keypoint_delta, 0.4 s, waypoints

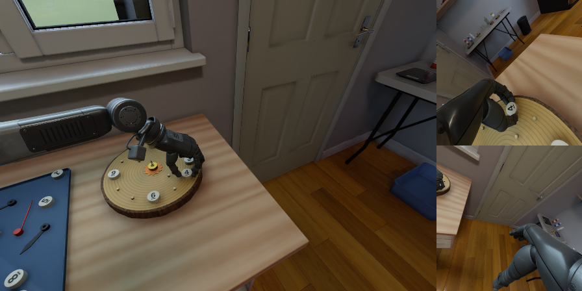R 388 104 96, 0 100 0, 5 0 100, 96, tips 15 -12 123, 21 106 124, 4 106 125, -13 107 122, -28 104 102. L -93 415 371, 0 100 0, -96 0 -27, 26, tips 14 -25 125, 25 -64 127, 6 -67 126, -10 -43 56, -22 -42 51. Base. Head 3 29. Camera 465, -1 65 76, 100 1 0

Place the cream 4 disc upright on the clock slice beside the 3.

R500500501500499498500500498 L500491501489500497509500501t501505500i500491500m500495500r500501502l500501503 B500500500 E500500
